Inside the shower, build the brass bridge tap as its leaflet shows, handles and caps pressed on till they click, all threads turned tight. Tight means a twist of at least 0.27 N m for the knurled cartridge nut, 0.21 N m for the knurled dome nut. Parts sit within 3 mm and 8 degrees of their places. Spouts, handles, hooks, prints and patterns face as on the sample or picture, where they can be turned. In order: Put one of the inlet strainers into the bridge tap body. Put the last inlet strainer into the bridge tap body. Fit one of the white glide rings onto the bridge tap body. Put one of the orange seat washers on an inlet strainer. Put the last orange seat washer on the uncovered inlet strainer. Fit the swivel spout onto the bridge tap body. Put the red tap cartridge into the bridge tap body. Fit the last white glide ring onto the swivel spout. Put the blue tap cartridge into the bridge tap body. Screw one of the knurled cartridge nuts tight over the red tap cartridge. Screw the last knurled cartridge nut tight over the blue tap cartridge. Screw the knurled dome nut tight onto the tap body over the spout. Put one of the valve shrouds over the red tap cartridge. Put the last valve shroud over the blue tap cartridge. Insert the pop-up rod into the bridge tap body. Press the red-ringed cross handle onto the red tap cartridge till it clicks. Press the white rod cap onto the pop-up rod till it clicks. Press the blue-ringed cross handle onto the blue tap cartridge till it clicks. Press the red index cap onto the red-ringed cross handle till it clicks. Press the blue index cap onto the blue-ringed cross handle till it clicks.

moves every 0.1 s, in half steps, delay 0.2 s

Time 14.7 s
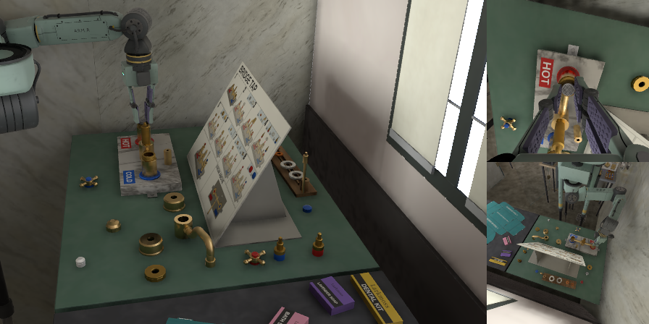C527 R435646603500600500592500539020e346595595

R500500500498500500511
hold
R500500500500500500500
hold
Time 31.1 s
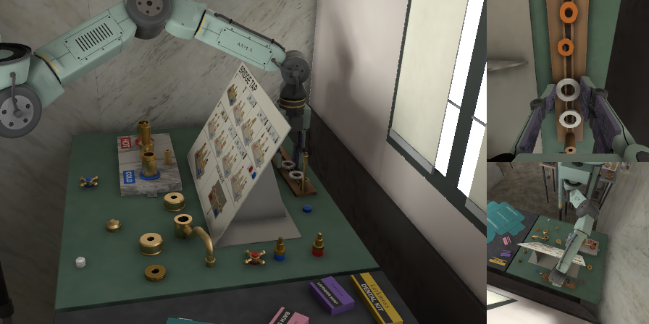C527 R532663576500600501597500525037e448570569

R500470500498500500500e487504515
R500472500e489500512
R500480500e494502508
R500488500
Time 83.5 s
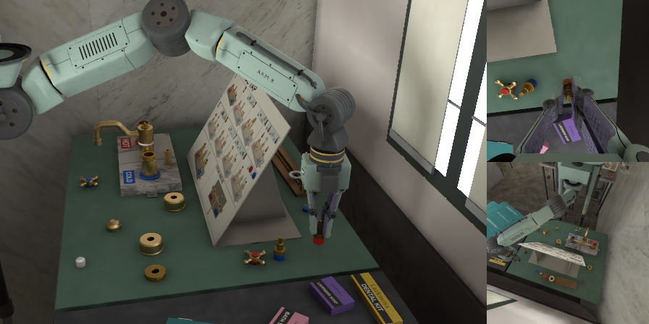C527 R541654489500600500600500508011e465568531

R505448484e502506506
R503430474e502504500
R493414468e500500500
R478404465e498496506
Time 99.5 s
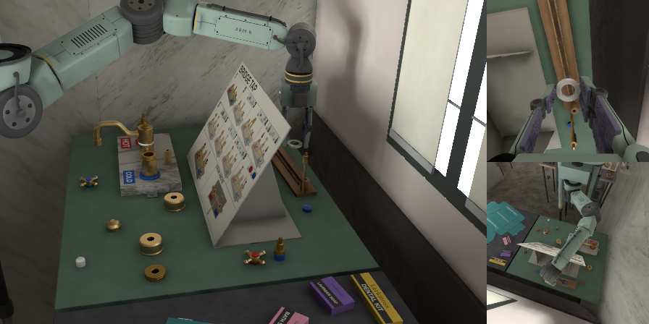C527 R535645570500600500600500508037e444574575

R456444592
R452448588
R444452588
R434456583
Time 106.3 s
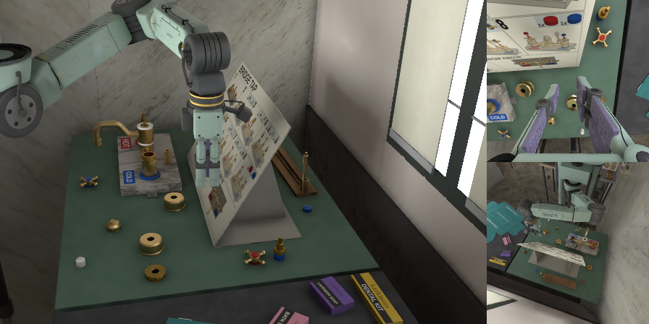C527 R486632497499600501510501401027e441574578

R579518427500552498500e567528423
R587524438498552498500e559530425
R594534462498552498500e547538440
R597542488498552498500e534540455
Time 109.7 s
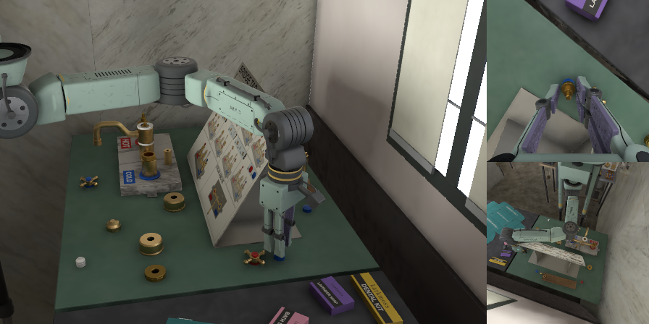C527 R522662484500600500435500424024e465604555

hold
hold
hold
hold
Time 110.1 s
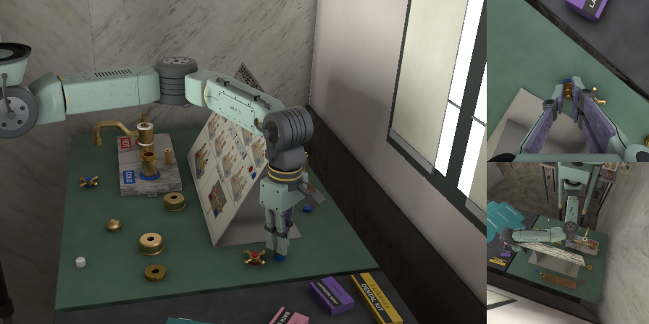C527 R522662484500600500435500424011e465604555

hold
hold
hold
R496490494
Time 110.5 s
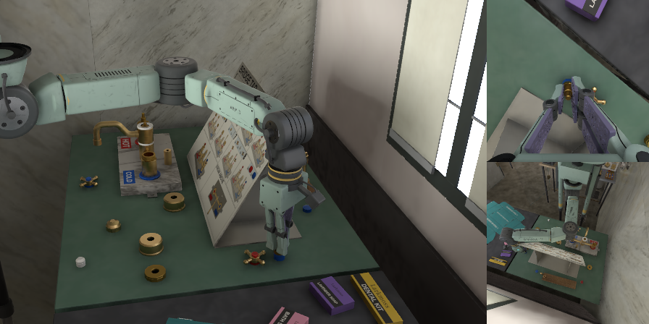C527 R522662484500600500435500424011e465604555

R491478486
R485460475
R481450469e507468484
R481454471
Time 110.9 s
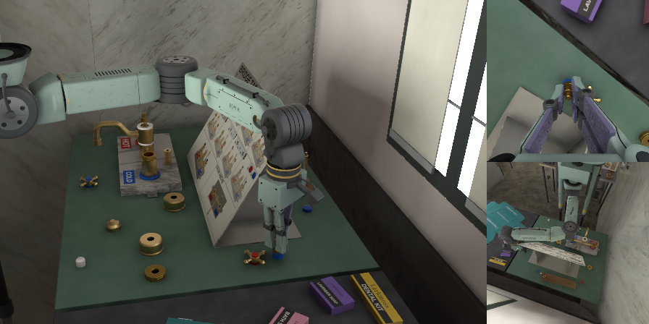C527 R521659482500600500435500424011e465603554

R483466479
R476474489500496500500
R464476498500492500500
R439474513500486500500
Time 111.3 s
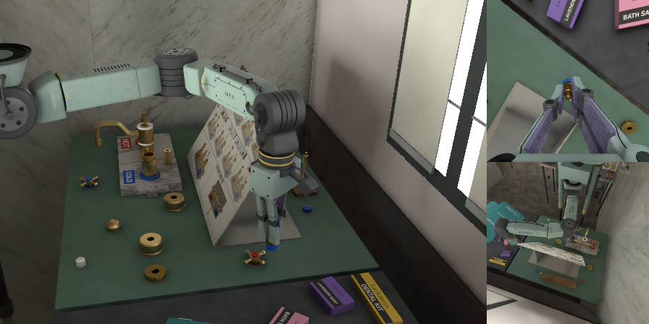C527 R517650477500600500435501424011e466598552

R417472526500482502500e470484553
R406472540500478502500e459484566
R402474552500476502500e451486572
R405478564500476502500e440492579
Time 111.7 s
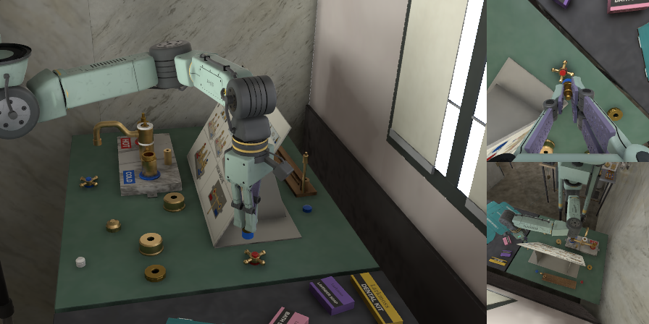C527 R503644481501600500444501417011e463596558

R413482570500478504500e435492577
R420484581500478504500e424494579
R426486589500476502500e414498578
R434486595500476502500e405494574
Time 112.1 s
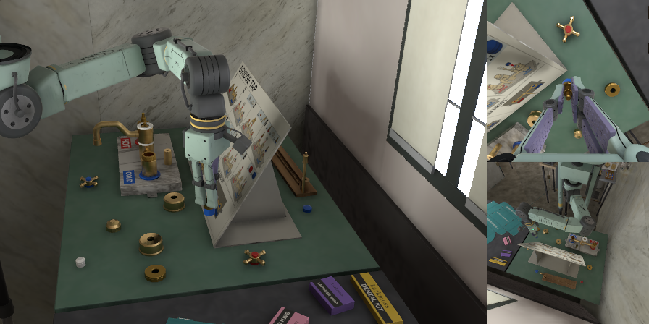C527 R484640494501600500458500409011e451593574

R438488599502476502500e389472571
R442490600502476502500e379470565
R442490602500476502500e373490559
R444490600500478502500e376508549
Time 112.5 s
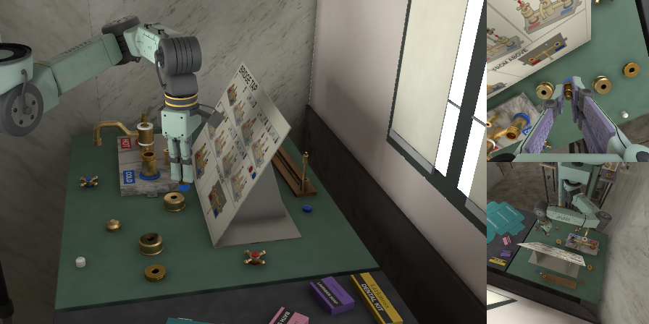C527 R471637514501600500474501403011e431591590

R444492600500478502500e366494536
R444492602502476502500e355482528
R444494600502478500500e359494516
R448498594500478500500e374512506
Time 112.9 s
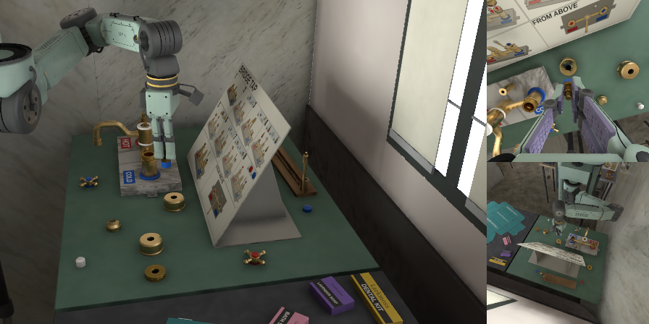C527 R459636535500600500491500400011e404590601

R454502582500482502500e396522501
R465508563502486502500e424522499
R478512541502490500500e452514496
R491518518
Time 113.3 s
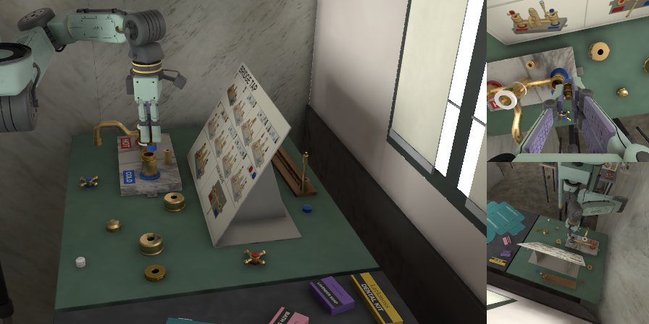C527 R449635553500600500505500400011e377591603

R498520506
R500514500
hold
hold
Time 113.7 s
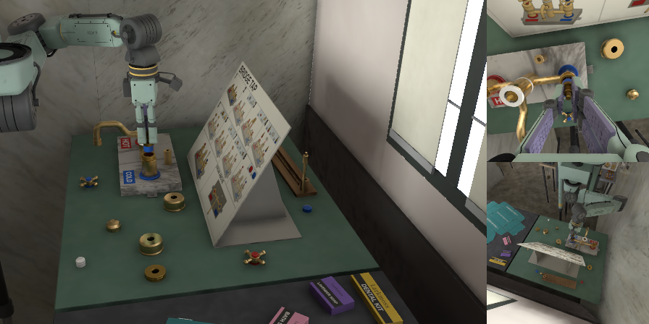C527 R447639557500600500508500400011e370594603

hold
R500504500
R498510500
R498514500
R500514500
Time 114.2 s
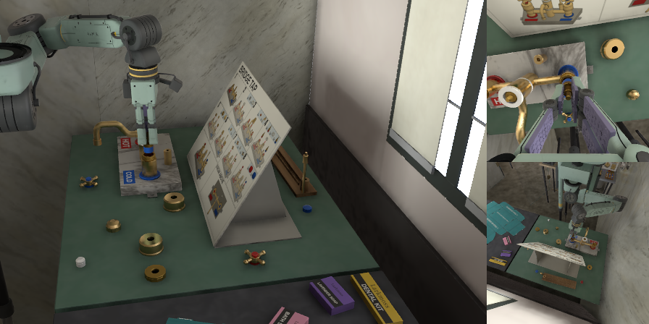C527 R447639557500600500508500400011e370595603

R500514502
R500514500
R500510500
hold
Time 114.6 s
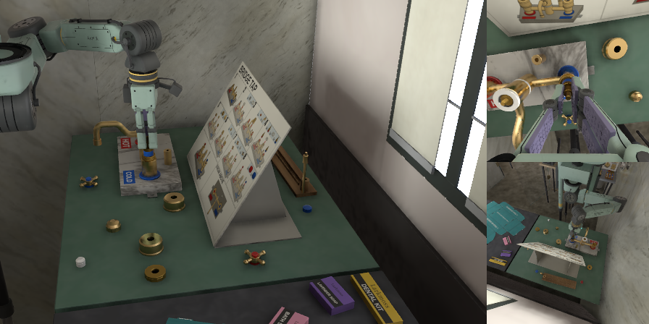C527 R446642557500600500508500400011e370597603

hold
hold
R500512500
R500520500
R500526500
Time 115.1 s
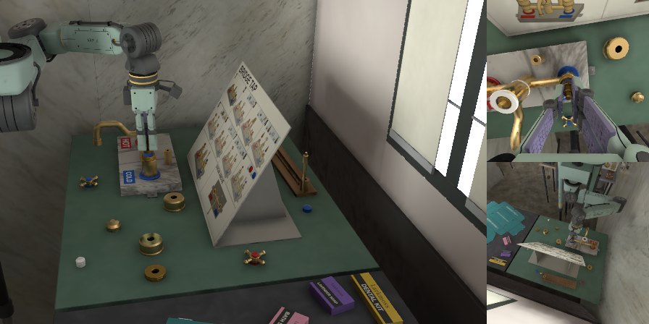C527 R446643557501600500508500400011e370597603

R500526500
hold
R500512500
hold
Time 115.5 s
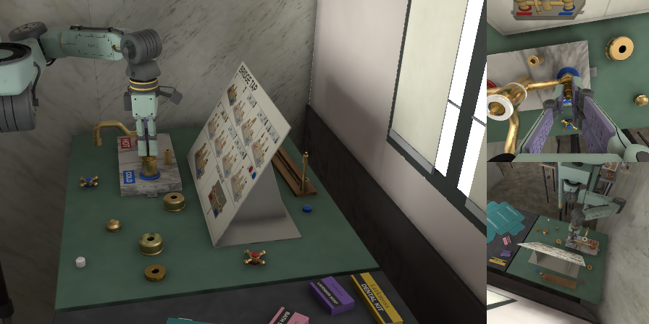C527 R446647557501600500508500400011e370600603

hold
R500506500e500494498
R500500500500500502511
hold
R500500500500500500500
hold
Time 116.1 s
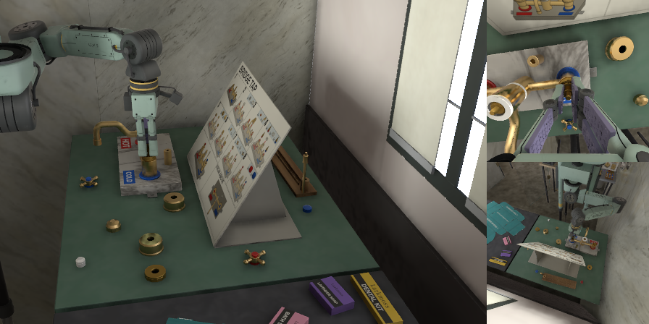C527 R447647557500600500508500400011e370599603

hold
hold
R500488500
R498476500
R500464500
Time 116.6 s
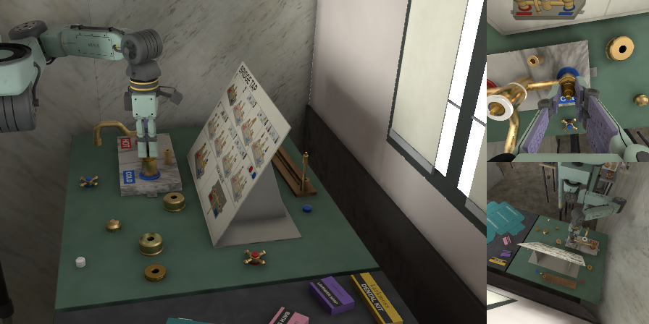C527 R447647557500600500508500400022e370599603

R500460498500498500531
R503462488500490500500
R505470474500480500500e520466499
R510476448500466500500e538450498
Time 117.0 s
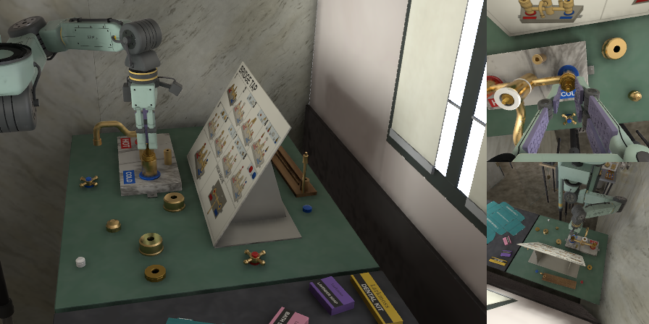C527 R446640557500600500509500400023e370596603

R513482425500454500500e558438495
R516492407498444500500e573432489
R519500397498438500500e587430484
R519510393498438500500
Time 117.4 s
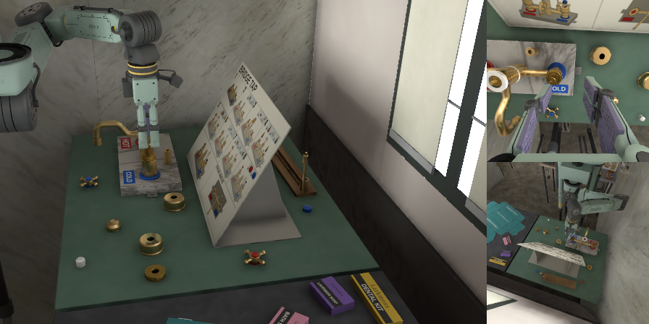C527 R448635547500600501531501405053e378586602

R519518393498438500500e615466475
R519526395498438500500e627496474
R519528397498438500500e630508468
R521530397498436500500e634516458
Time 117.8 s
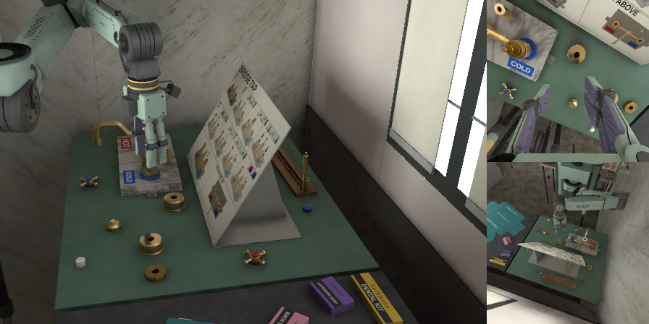C527 R452636525500600501569501428053e399573598

R518530399498436500500e625508445
R519534395498436498500e625516433
R519534397500438498500e613508425
R518536399498438500500e600502416
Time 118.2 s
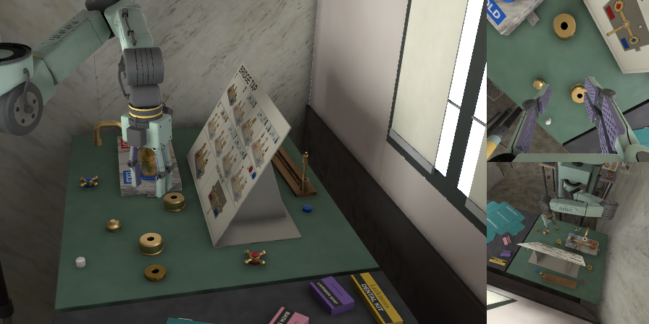C527 R456642503499600501594501465053e427575588

R518538403498436500500e594518416
R518542409498440498500e584528420
R516542419498446498500
R511540440498458498500
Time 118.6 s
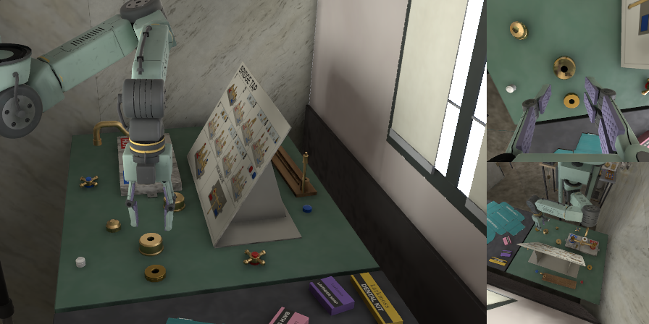C527 R459650482499600501600501510053e449577571

R507534466498470500500
R505528486
R502522496
R498514500
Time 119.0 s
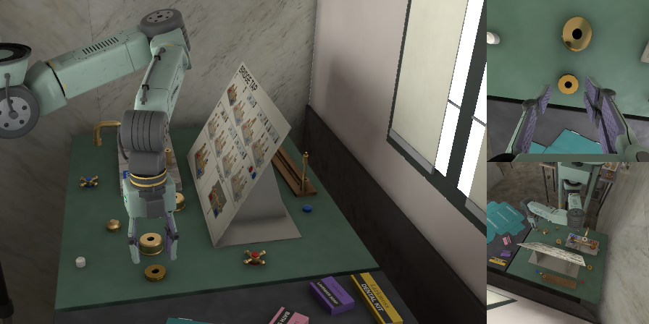C527 R462658469500600500592500539053e460580558

hold
hold
hold
R502502500500474500500e498490496
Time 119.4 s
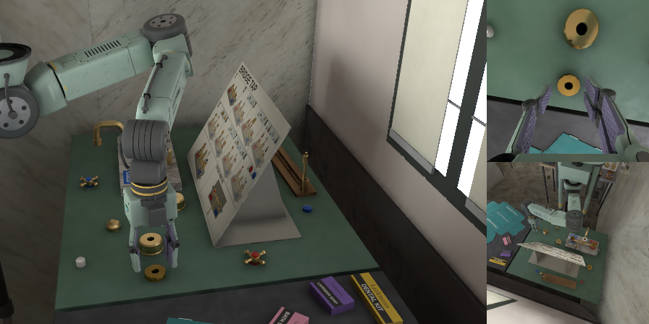C527 R462661469500600500591500541053e461582557

R502506500500450500500
R502510502502436500500
R502510502500436500500
R502512500500444500500e500492496
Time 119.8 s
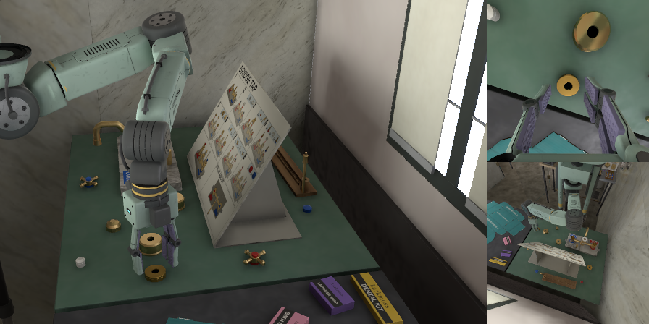C527 R462662469500600500579500561053e460581557

R500514500500456500500
R500516500500476500500
R500518500500490500478
R500514500
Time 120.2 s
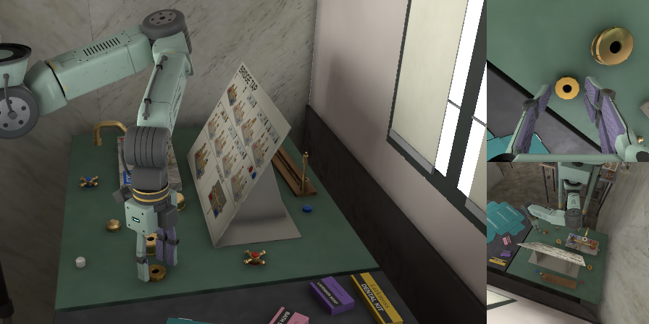C527 R462665469500600500552500585053e461580556

hold
hold
hold
hold
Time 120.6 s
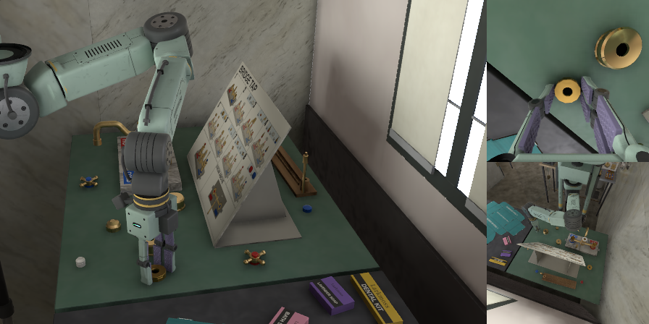C527 R462667469500600500550500586039e461581556

hold
hold
hold
hold
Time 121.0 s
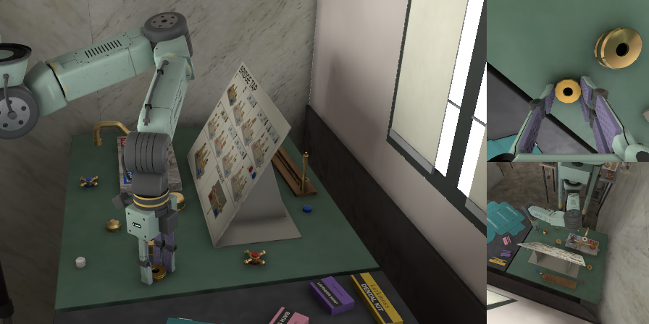C527 R462667469500600500550500586039e461581556

R500490500
R500478502500496500500
R497466512500484500500
R495454524500468500500
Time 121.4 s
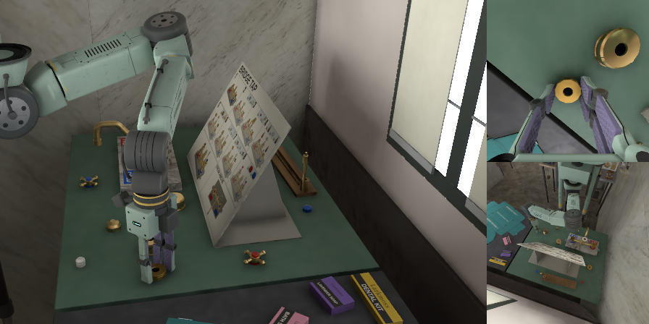C527 R462666469500600500550500586039e461581556

R490446548500450500500e461494556
R487440571500436500500e440492579
R484446589500428500500e418478591
R482452599502426500500e408488590
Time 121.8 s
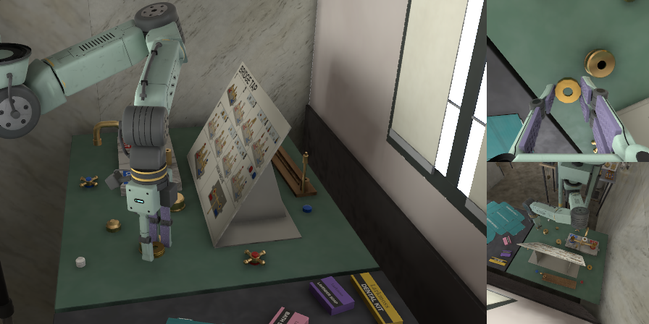C527 R461656476500600500525500597039e456578562

R479458603500424502500e400510592
R479464603500424502500e390506585
R479468605502424502500
R479472605502426500500
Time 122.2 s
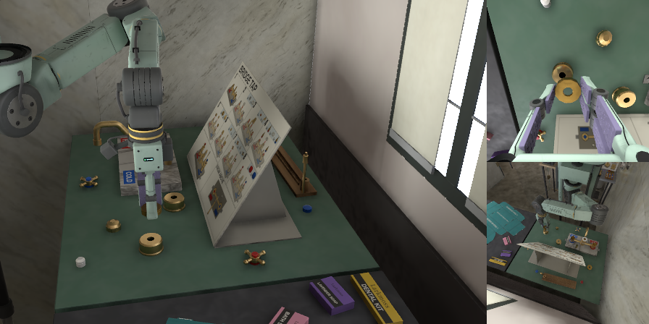C527 R457646496500600499472501596039e438577582

R479476607502424500500
R477478607500426502500e360490538
R477480605500426502500
R477480605500426500500
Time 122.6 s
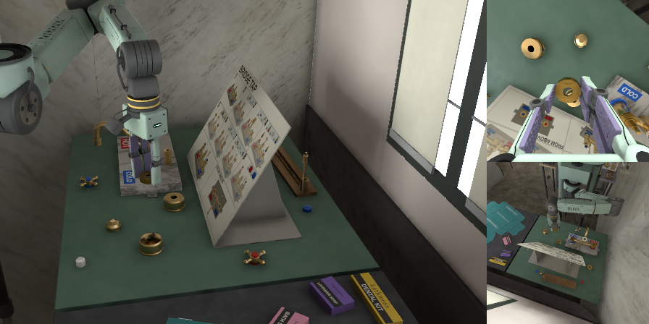C527 R453640518500600500427500568039e411575595

R477480607502426500500
R477480607502428500500
R479480605502428500500e393488483
R479480605502426500500e405484476
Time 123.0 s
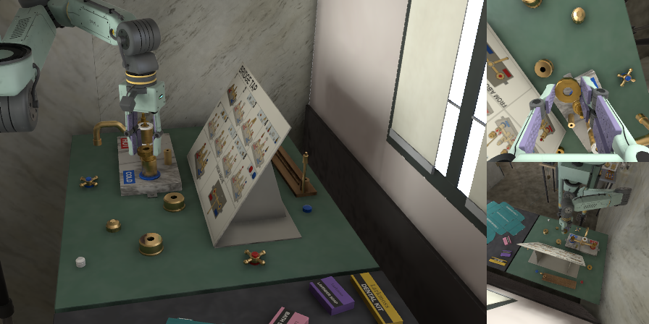C527 R448636541500600500402500520039e382575599

R477480607502426502500e417482472
R477484605500428502500e429488473
R479488605500428500500e439488473
R479492609502424500500e449486474
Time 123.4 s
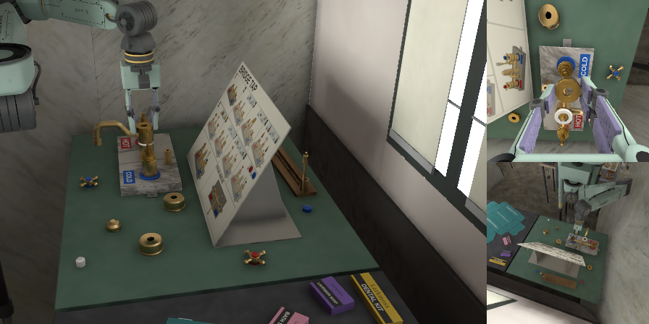C527 R443632563500600500405500468039e360573595

R479498609502426500500e461484476
R479502605502428500500
R480508601502430500500
R482514589502438500500e486528505
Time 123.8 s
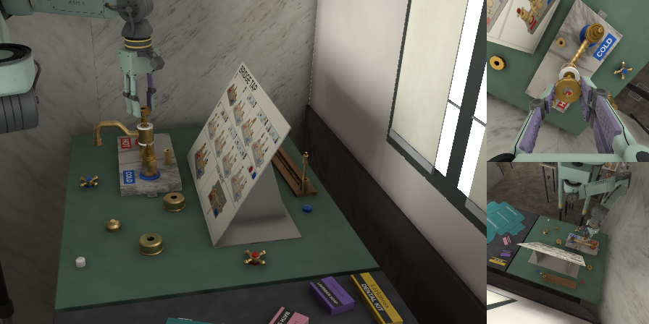C527 R439631585500600499435499424039e349570590

R487518564502454500500e491536512
R494522540502470500500
R499522516502486500500
R502522502
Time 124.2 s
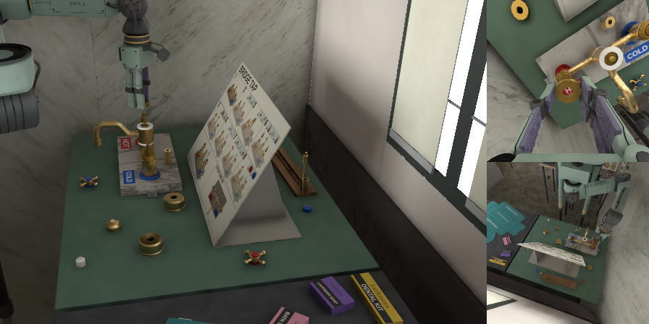C527 R436634602500600500471500404039e346574590

hold
hold
hold
R500500500
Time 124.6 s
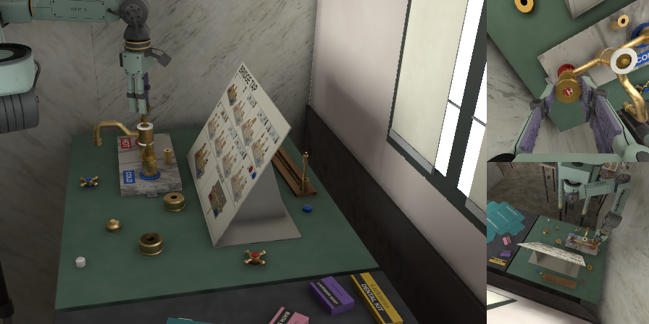C527 R436637603500600500474500403039e346576590

R500502500
R500506502
R500512502
R500522502
R500528502
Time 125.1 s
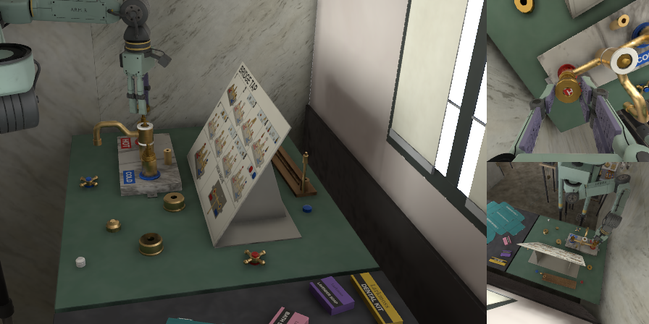C527 R436638603500600500474500403039e346576590

R500530502
R502528500
R500526500
R500522500
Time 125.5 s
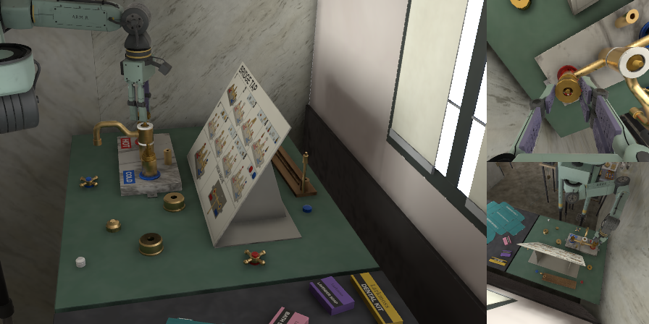C527 R436644604500600500474500403039e346579591

R500512500
hold
hold
R502504500500546500500e500508502
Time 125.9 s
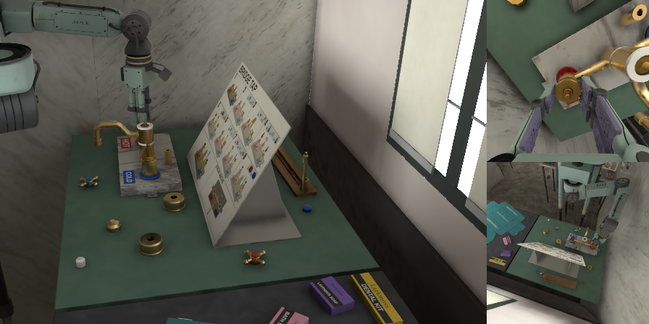C527 R436647603500600500474500403039e346581592

R502504500500592500500
R502504500500614500500e496526506
R502504500500618500500
R502504500500620500500e498526506
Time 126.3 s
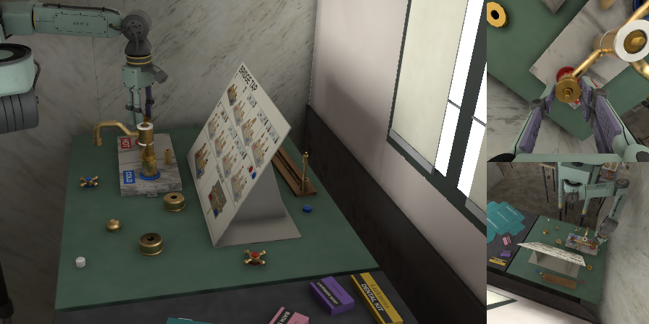C527 R436647603500600500438500421039e346583593

R500504500500616500500
R500504500500616500500
R500504500500618500500e498524504
R500504500500620500500
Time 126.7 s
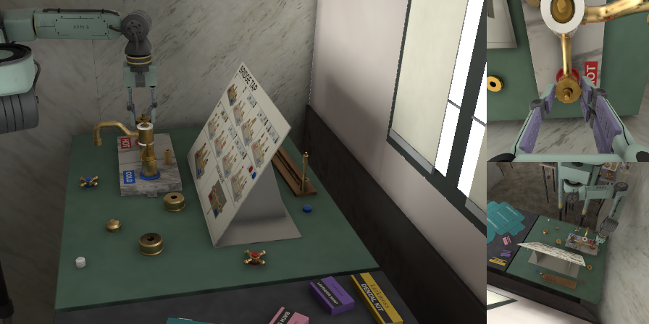C527 R436647604500600500400500493039e346588594

R500504500502616500500e502522504
R500504500502618500500
R500504500500618500500e498518502
R500504500500618500500
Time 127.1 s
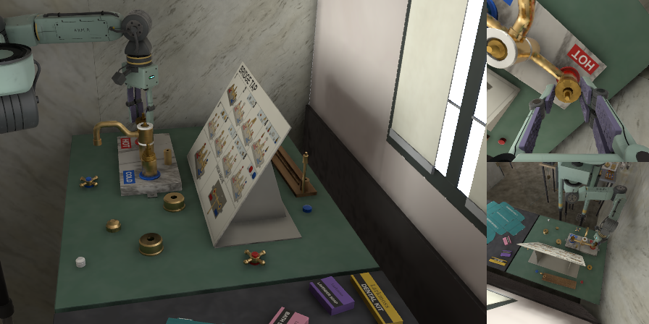C527 R436647603500600500428500569039e346593595

R500504500502618500500e502518502
R500504500502618500500
R500504500500618500500e502516502
R500504500502616500500
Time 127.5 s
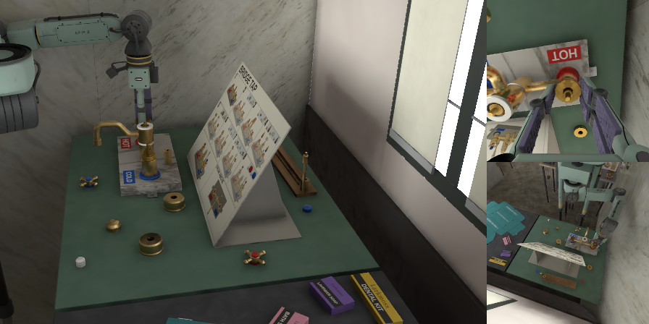C527 R436647603500600500504500600039e346597595

R500504500502616500500e498514500
R500504502500616500500
R500504502500620500500e500516502
R500504502500616500500e494488498
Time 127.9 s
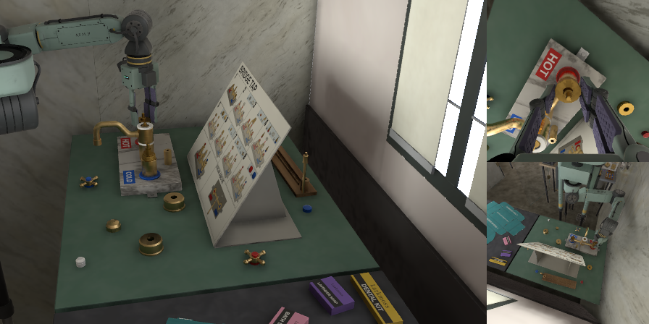C527 R436647603500600500576500565039e347600596

R500506502500618500500e492472496
R502504502500616500500
R502506500500616500500e496508500
R502506500500618500500
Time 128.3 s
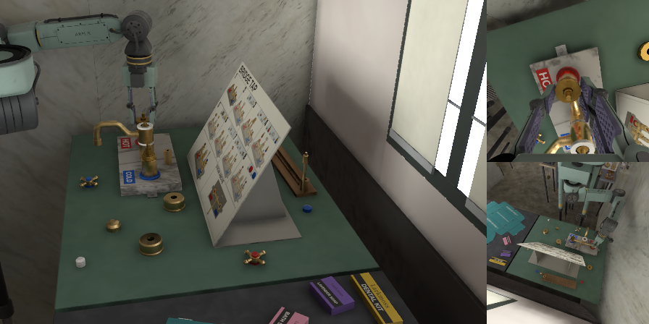C527 R436647603500600500599500487039e347599596

R502506502500616500500e502516502
R502506502500616500500
R502506500500608500500e500516502
R502504500500572500500
